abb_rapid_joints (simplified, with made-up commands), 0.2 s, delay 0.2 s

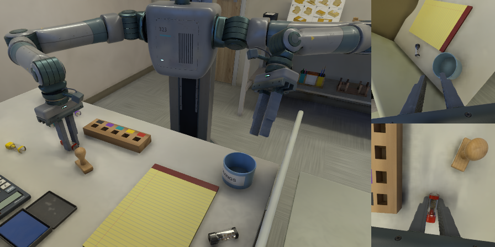R joints 86 40 -88 103 87 -90 -16, 606 -210 14, 0 0 -100, 98 -22 0, 21. L joints 128 83 -120 139 68 -64 3, 534 381 148, 64 -10 -76, -67 -55 -49, 34. Torso joints 529. Base. Camera 1122 355 531, -80 -25 -54, -30 95 1
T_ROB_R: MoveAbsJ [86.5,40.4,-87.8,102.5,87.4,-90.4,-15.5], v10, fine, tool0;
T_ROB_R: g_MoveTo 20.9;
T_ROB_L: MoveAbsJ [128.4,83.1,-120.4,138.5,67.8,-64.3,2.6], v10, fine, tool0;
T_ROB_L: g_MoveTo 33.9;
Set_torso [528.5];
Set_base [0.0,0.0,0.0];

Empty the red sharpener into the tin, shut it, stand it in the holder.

T_ROB_R: MoveAbsJ [87.8,40.0,-86.6,101.9,89.9,-92.0,-14.2], v40, fine, tool0;
T_ROB_R: g_MoveTo 0.0;
